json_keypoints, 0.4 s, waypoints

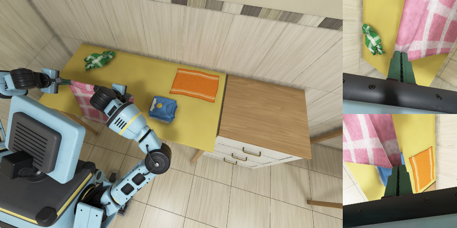R 569 -194 1131, 59 0 -81, 81 0 59, 2. L 565 152 1129, 58 0 -81, -81 0 -58, 1. Base. Camera 231 -521 1787, 41 12 -90, 27 -96 -1
{"right": {"points": [498.2, -194.2, 1228.4, 559.9, -194.4, 1124.9, 577.6, -194.4, 1137.8]}, "left": {"points": [495.2, 152.2, 1226.7, 556.2, 152.0, 1122.8, 573.6, 152.0, 1135.2]}, "base": [0.0, 0.0, 0.000]}

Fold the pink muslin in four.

{"right": {"points": [498.8, -193.6, 1228.2, 561.3, -193.9, 1125.3, 577.4, -193.9, 1137.1]}, "left": {"points": [496.0, 152.5, 1226.3, 557.5, 152.4, 1122.8, 573.8, 152.4, 1134.4]}, "base": [110.0, -0.9, 0.002]}
